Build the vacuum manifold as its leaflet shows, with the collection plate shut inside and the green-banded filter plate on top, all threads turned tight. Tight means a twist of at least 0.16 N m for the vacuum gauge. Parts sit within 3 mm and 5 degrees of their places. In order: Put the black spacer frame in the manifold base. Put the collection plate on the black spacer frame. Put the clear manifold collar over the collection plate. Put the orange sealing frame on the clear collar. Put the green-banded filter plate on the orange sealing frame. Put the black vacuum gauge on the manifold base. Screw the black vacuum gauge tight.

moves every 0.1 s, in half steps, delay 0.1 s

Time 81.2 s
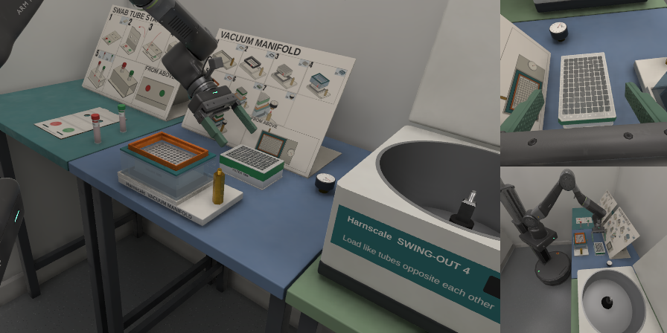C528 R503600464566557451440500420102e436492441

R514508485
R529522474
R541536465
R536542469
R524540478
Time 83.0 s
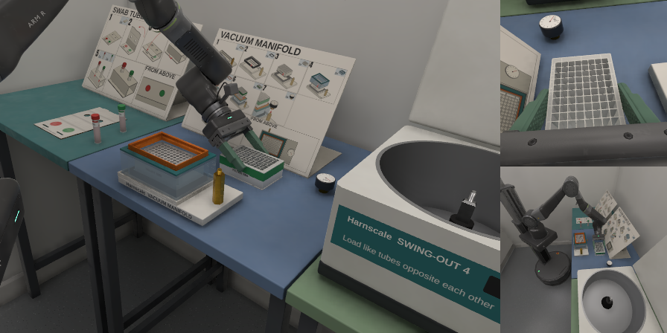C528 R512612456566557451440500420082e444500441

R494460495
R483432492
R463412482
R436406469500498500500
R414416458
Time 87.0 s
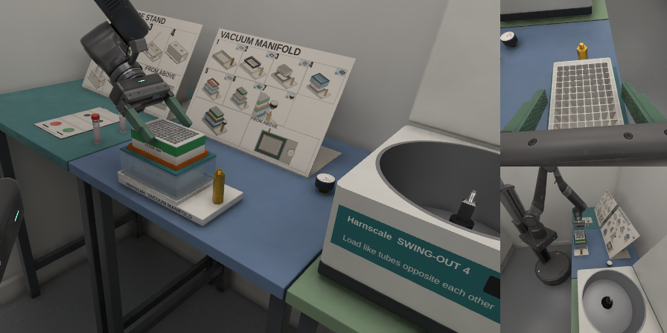C528 R468585436567557453442500418093e413466421

R523448502504480505500
R540468507506466509500
R552488511507454508500
R560500513506446505500
R565502513506442502500
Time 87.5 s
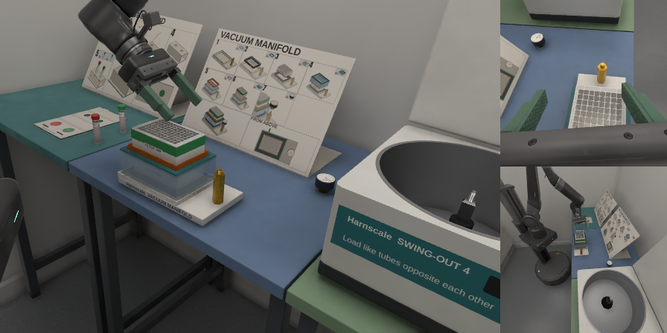C528 R480576438575563481475502403093e410459406

R564502515506440499497
R560500517506438499500
R554500515503440500500
R548500513500444500500
R542502514499448502495
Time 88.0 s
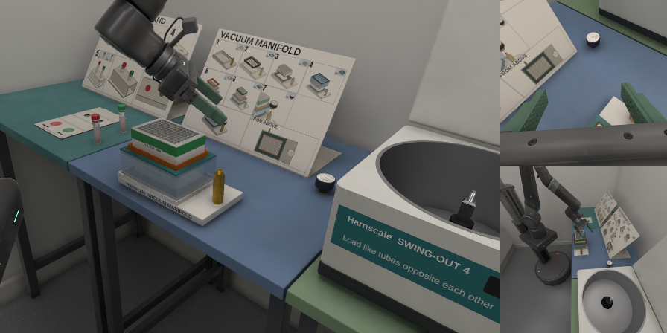C528 R496577443573564526531504405090e415458398

R539500512498452503500
R536498509496454502497
R534498508493454502500
R534500508489452504496
R538500506485448506500
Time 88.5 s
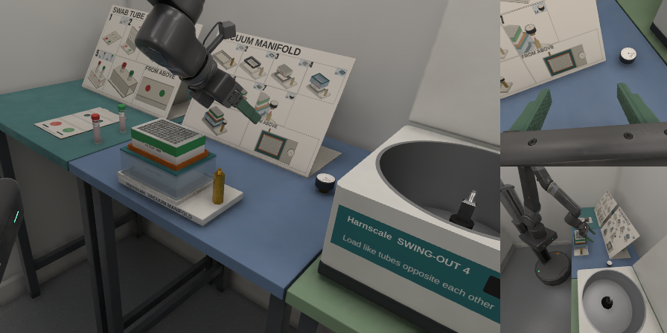C528 R506577446552568552570501429078e425460395

R540500503482446507496
R542502501477446508500
R543502499472446507496
R544502498471448506500
R546502495468450506496
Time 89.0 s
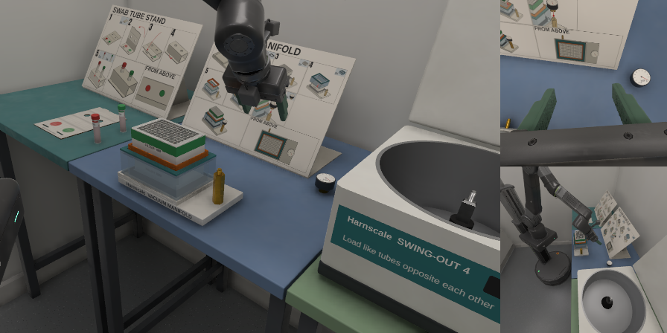C528 R517578446521582554595496469070e439468398

R549500494465450504500
R551500495466454502500
R554502495464458501500
R556506495466458499500
R555514496470460497500
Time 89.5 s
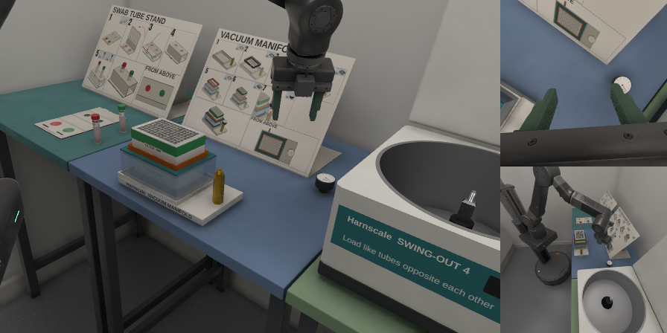C528 R534579445498597524598497519066e454482407

R555528496474462495497
R558546496475460494500
R555564496480460493500
R548574499486462492500
R533570500490470493500
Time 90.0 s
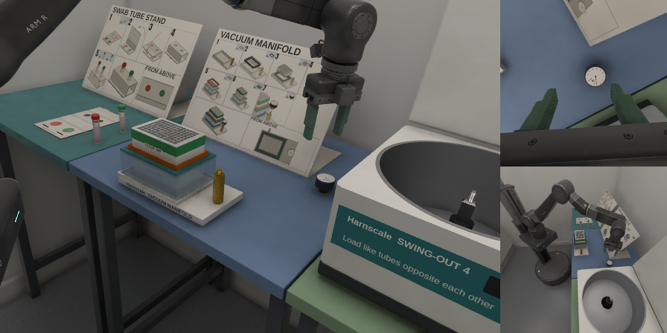C528 R549593444499600502584500554063e467503416

R516562499495484496500
R504546498498494499500
R500528497
R498512499
hold
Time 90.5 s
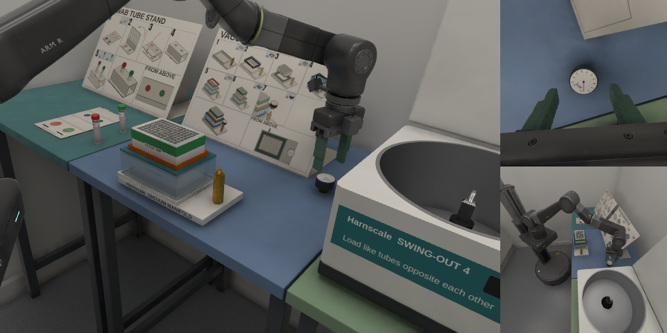C528 R552605444500600500579500561063e470510418

hold
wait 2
R498502499
R498510499
R498524499
R498536499
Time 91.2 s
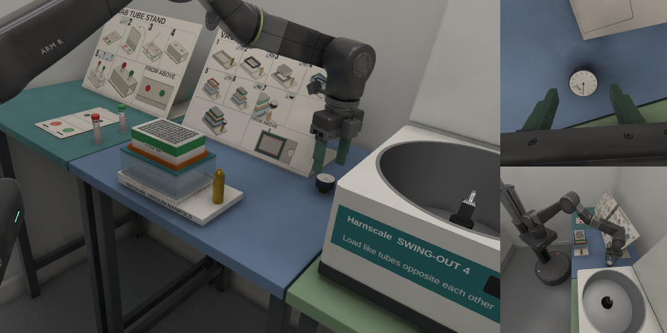C528 R552607444500600500580500561063e470512419

R498542499
R498540499
R498528499
R498514499
hold
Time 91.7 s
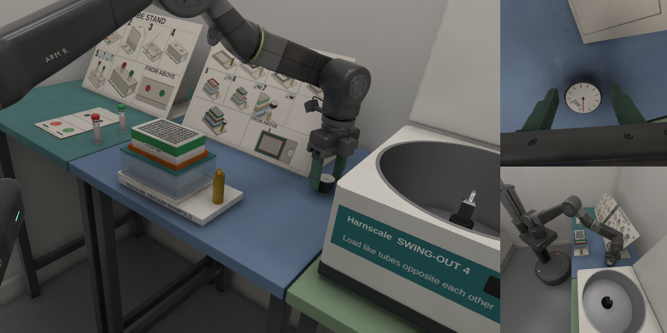C528 R552616444500600500580500561063e472517420

hold
R498498499
hold
R498498499500500500470
hold
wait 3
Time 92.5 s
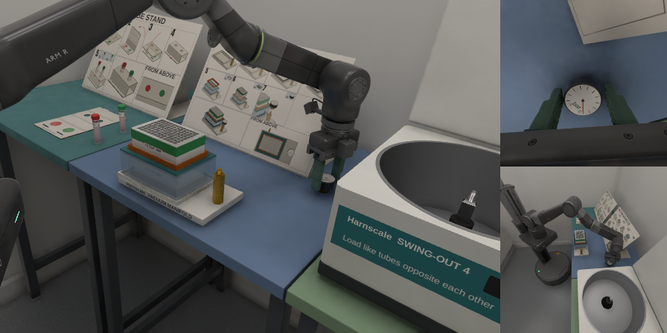C528 R552617444500600500580500561043e472517420

hold
hold
R497488498
R497474498
R492444497500494500500
R482418491500486500500
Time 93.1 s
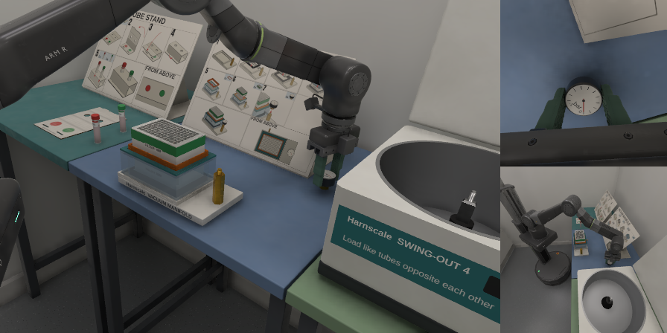C528 R551608444500600500577500563042e471513419

R462404481501472498500
R440406473500456500500
R427422468499446502500
R422446464499442502500
R420470463500440500500
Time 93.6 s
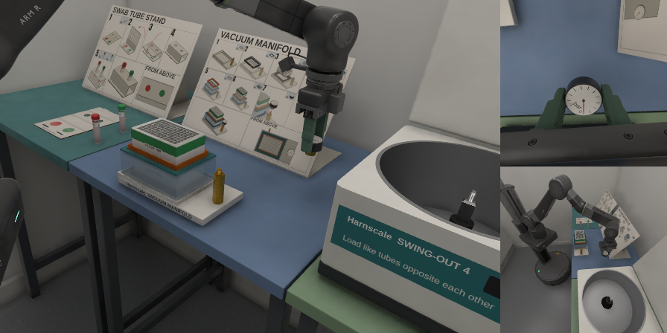C528 R535589437500600500546500589042e456488412

R420488463500440500500
R420498463499440502500
R420498463499438502500
R420498463500438500500
R420498463500440500500
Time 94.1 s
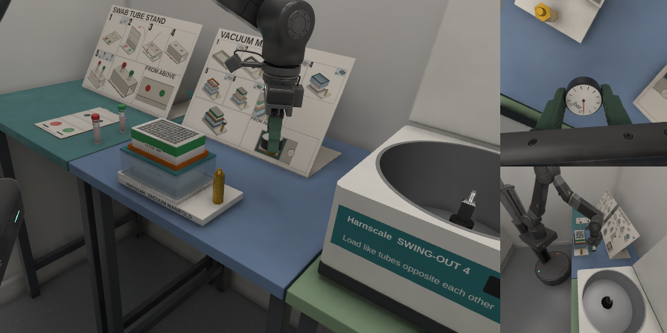C528 R513588427501600500489500599042e442473405

R420498463499440502500
R422500464499442502500
R436504469500450500500
R450510477500462500500
R470516487500478500500
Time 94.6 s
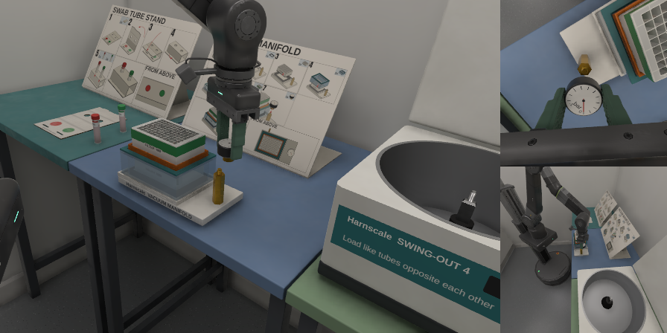C528 R494590418500600500441500581042e432465400

R488516493500490500500
hold
hold
R498498499
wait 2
R497500500
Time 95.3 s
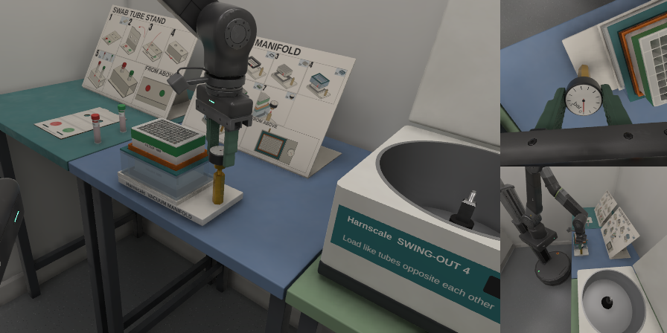C528 R493592418500600500439500579042e432465400

R497504500
R497508500
R498508499
R498508499
R498508499
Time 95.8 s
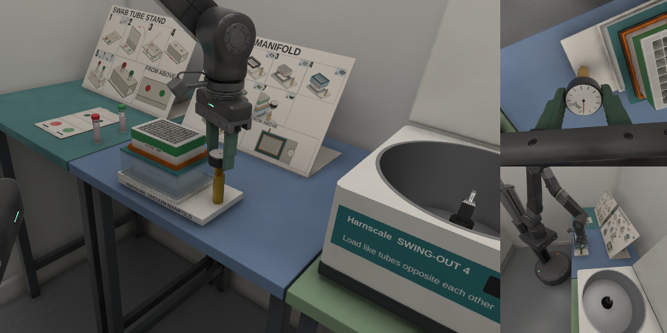C528 R493594418500600500439500579042e434466401

R497508498
R497508498
hold
R498498499
hold
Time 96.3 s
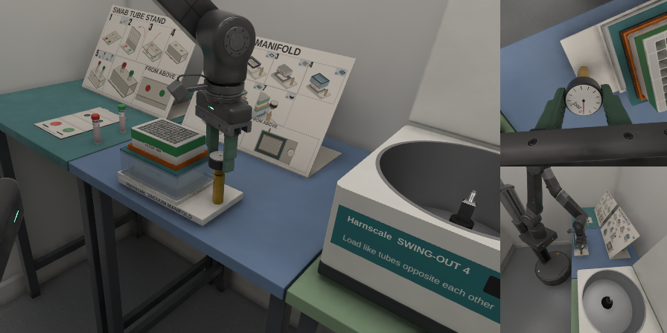C528 R493595418500600500439500579042e434467401

hold
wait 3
R497498498499542502504
R497498498499582502500
R497498498499594502500
R497498498500596500500
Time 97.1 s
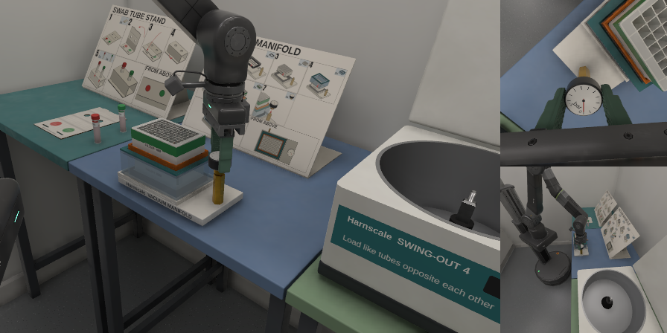C528 R493595418500600500493500600043e434467401

R497498498500596500500
R497498498500596500500
R497498498500596500500
R497498498500596500500
R498498499500596500500
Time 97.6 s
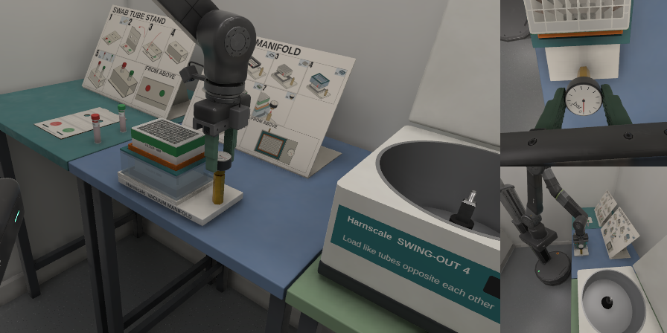C528 R493595418500600500569500573043e434467401

R497498500500596500500
R497498500500596500500
R498498499500596500500
R498498499500596500500
R498498499500596500500
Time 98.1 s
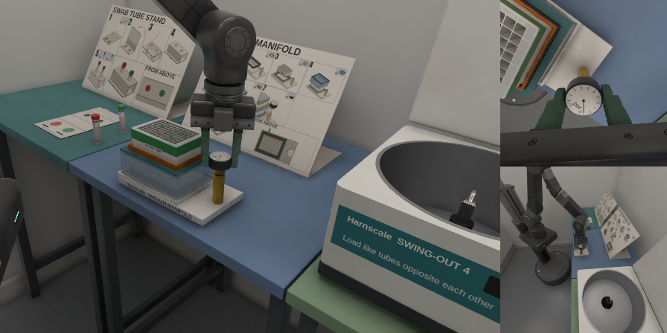C528 R493595418500600500599500489043e434467401

R498498499500596500500
R498498499500588500510
R498498499500554500508
R498498499500518500500
hold
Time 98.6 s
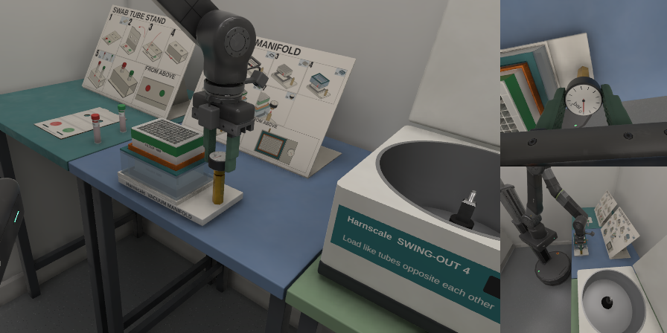C528 R493595418500600500575500434053e434467401

R498500499500494500500
R498500499500458500500
R498498499500418500500
R498498499500400500500
R497498500500398500500
